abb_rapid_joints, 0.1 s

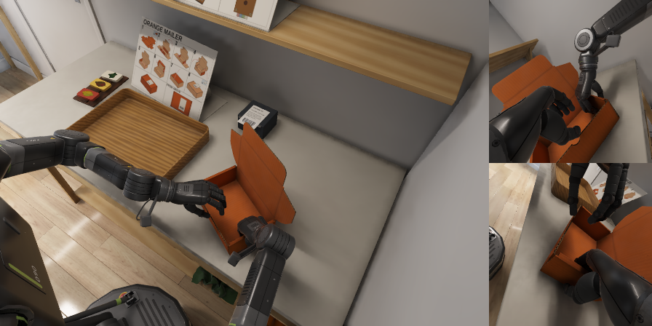R joints 50 30 -53 74 82 -67 -54, 513 -120 18, 0 0 -100, 16 99 0, 8, tips 14 36 123, 21 58 124, 4 59 124, -12 61 121, -27 62 109. L joints 44 32 -68 116 6 -51 53, 463 -22 114, 36 -29 -89, -75 48 -46, 31, tips 15 -24 125, 21 -70 126, 4 -69 126, -13 -70 121, -28 -73 109. Torso joints 306. Base. Camera 268 -421 894, 38 49 -78, 80 -60 1
T_ROB_R: MoveAbsJ [50.2,30.0,-53.2,74.3,82.1,-67.4,-54.5], vmax, fine, tool0;
T_ROB_R: g_MoveTo 8.0;
T_ROB_R: Set_thumb [14.3,35.8,123.2];
T_ROB_R: Set_index [20.7,58.4,124.2];
T_ROB_R: Set_middle [3.9,59.3,124.0];
T_ROB_R: Set_ring [-12.0,60.9,121.3];
T_ROB_R: Set_little [-27.1,61.8,108.8];
T_ROB_L: MoveAbsJ [43.6,31.5,-67.6,116.1,6.4,-51.1,52.8], vmax, fine, tool0;
T_ROB_L: g_MoveTo 30.9;
T_ROB_L: Set_thumb [14.7,-23.6,124.7];
T_ROB_L: Set_index [21.0,-69.7,125.6];
T_ROB_L: Set_middle [3.8,-69.4,125.5];
T_ROB_L: Set_ring [-12.6,-69.9,121.3];
T_ROB_L: Set_little [-27.5,-72.6,108.9];
Set_torso [305.6];
Set_base [0.0,0.0,0.0];

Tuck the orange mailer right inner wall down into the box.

T_ROB_R: MoveAbsJ [49.9,30.0,-53.1,74.0,82.3,-67.3,-55.0], vmax, fine, tool0;
T_ROB_R: g_MoveTo 0.1;
T_ROB_R: Set_thumb [15.0,39.8,122.2];
T_ROB_R: Set_index [20.3,56.5,123.8];
T_ROB_R: Set_middle [4.2,56.6,122.9];
T_ROB_R: Set_ring [-12.0,61.5,121.2];
T_ROB_R: Set_little [-27.1,61.9,108.8];
T_ROB_L: MoveAbsJ [33.8,20.2,-65.4,116.0,-14.8,-64.5,61.8], vmax, fine, tool0;
T_ROB_L: g_MoveTo 31.1;
T_ROB_L: Set_thumb [14.5,-23.0,124.5];
T_ROB_L: Set_index [21.0,-69.2,125.5];
T_ROB_L: Set_little [-27.6,-72.7,108.9];
Set_base [0.0,0.1,0.0];
